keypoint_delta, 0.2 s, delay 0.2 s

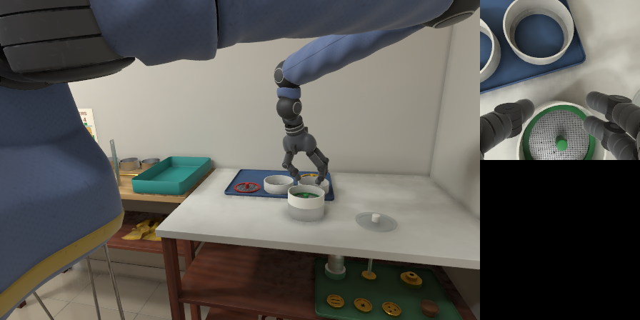R 223 342 934, 29 93 20, 81 -13 -57, 56, tips 0 -41 177, 15 38 178, -15 38 178. Base. Camera 461, -1 28 96, 100 4 0

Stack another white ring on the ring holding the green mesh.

R525518573478493574552492441t500465500i500539500m500538500 B500500500
